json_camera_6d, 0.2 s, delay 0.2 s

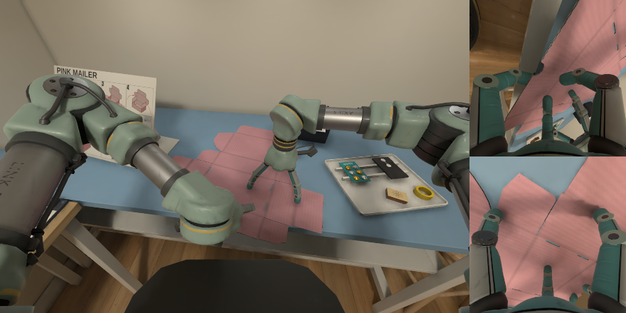R 129 81 609, 0 75 66, -36 62 -70, 142, tips 0 -83 147, 72 41 146, -71 41 146. L -17 158 523, 11 31 95, -71 -64 29, 42, tips 0 28 133, 26 -15 133, -25 -15 133. Base. Head 0 41. Camera 477, 0 -75 -66
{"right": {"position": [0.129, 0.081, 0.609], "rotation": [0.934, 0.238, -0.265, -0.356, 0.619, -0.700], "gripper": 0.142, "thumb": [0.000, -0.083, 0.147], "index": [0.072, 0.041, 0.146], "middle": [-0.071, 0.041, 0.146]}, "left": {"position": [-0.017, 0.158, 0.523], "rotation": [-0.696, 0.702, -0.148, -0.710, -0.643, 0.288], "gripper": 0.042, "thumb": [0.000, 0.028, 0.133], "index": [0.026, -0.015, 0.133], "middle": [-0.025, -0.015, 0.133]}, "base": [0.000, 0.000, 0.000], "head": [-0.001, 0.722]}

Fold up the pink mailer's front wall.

{"right": {"position": [0.129, 0.091, 0.618], "rotation": [0.934, 0.234, -0.270, -0.357, 0.616, -0.702], "gripper": 0.134, "thumb": [0.000, -0.081, 0.147], "index": [0.065, 0.038, 0.149], "middle": [-0.071, 0.038, 0.148]}, "left": {"position": [-0.009, 0.127, 0.513], "rotation": [-0.757, 0.621, -0.205, -0.646, -0.660, 0.383], "gripper": 0.040, "thumb": [0.000, 0.028, 0.133], "index": [0.024, -0.013, 0.132], "middle": [-0.025, -0.015, 0.133]}, "base": [0.000, 0.000, 0.000], "head": [-0.001, 0.722]}
